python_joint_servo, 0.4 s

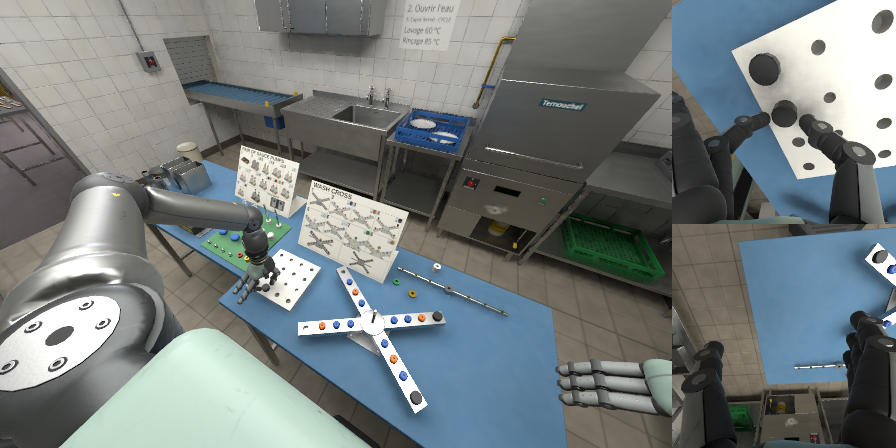R joints 138 63 -133 131 -78 16 62, 397 -322 336, 0 0 -100, 0 100 0, 126, tips 0 -75 145, 23 74 147, 0 74 147, -23 74 147. L joints 83 72 -122 95 -56 -5 -92, 380 497 48, -8 3 -100, 91 -41 -9, 30, tips 0 25 145, 23 -99 132, 0 -22 146, -23 -98 133. Torso joints 915. Base. Head 30 43. Camera 126 42 787, 63 37 -69, 50 -86 0
right.servo_j([2.414, 1.092, -2.314, 2.291, -1.365, 0.287, 1.088])
right.gripper.move(0.126)
right.move_thumb(0.000, -0.075, 0.145)
right.move_index(0.023, 0.074, 0.147)
right.move_middle(0.000, 0.074, 0.147)
right.move_ring(-0.023, 0.074, 0.147)
left.servo_j([1.445, 1.260, -2.138, 1.655, -0.977, -0.092, -1.610])
left.gripper.move(0.030)
left.move_thumb(0.000, 0.025, 0.145)
left.move_index(0.023, -0.099, 0.132)
left.move_middle(0.000, -0.022, 0.146)
left.move_ring(-0.023, -0.098, 0.133)
torso.move(0.915)
base.move(0.000, 0.000, 0.000)
head.move(0.528, 0.757)

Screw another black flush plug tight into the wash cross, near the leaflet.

right.servo_j([2.414, 1.091, -2.314, 2.291, -1.364, 0.287, 1.088])
left.servo_j([1.423, 1.247, -2.141, 1.637, -0.952, -0.092, -1.612])
left.gripper.move(0.010)
left.move_thumb(0.000, 0.019, 0.145)
left.move_index(0.023, -0.103, 0.129)
left.move_middle(0.000, -0.017, 0.147)
left.move_ring(-0.023, -0.102, 0.129)
